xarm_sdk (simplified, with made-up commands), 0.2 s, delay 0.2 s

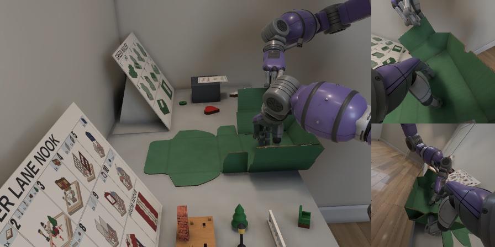R 447 -163 896, 6 24 -97, 25 94 25, 27, tips 16 18 106, 16 77 107, 6 44 74, -10 40 66. L 504 -5 797, 2 0 -100, -13 99 0, 64, tips 15 -7 124, 23 -86 125, 6 -85 125, -10 -40 65. Base. Camera 707 864 1273, 2 -92 -40, -100 1 -7
right.set_servo_cartesian([447.4, -162.8, 896.5, 165.7, -0.1, 165.3])
right.set_gripper_position(243)
right.move_thumb(16.4, 17.6, 106.3)
right.move_index(16.1, 76.6, 107.4)
right.move_middle(6.3, 43.6, 74.1)
right.move_ring(-10.2, 40.4, 66.1)
left.set_servo_cartesian([503.7, -4.9, 796.9, -180.0, 1.1, -172.6])
left.set_gripper_position(565)
left.move_thumb(14.6, -6.6, 124.4)
left.move_index(23.1, -86.2, 124.9)
left.move_middle(6.5, -84.7, 124.8)
left.move_ring(-10.4, -40.4, 64.8)
base.move(0.0, 0.0, 0.0)

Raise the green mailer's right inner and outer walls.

right.set_servo_cartesian([447.8, -103.5, 902.7, 168.6, -0.1, 169.3])
right.set_gripper_position(245)
right.move_thumb(16.3, 17.5, 105.8)
right.move_index(15.8, 76.7, 107.4)
right.move_middle(6.3, 43.6, 74.2)
right.move_ring(-10.2, 40.4, 65.4)
left.set_servo_cartesian([501.2, -1.8, 782.9, -180.1, 0.6, -172.6])
left.set_gripper_position(554)
left.move_thumb(15.4, -8.0, 124.8)
left.move_index(23.3, -85.8, 125.1)
left.move_middle(6.5, -85.8, 124.7)
left.move_ring(-10.4, -40.4, 64.0)
